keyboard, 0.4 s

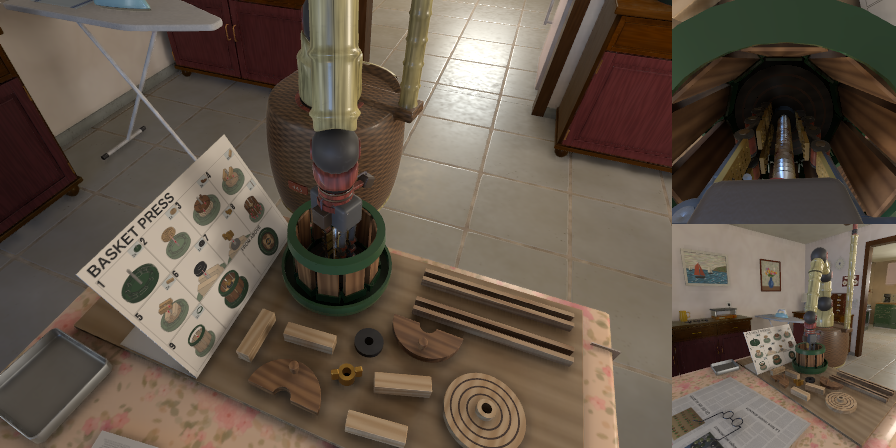R 0 663 555, 1 100 2, -71 -1 70, 29. Base. Camera 1519, 0 71 70, 100 0 0

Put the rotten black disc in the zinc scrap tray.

> r56 s1 x9
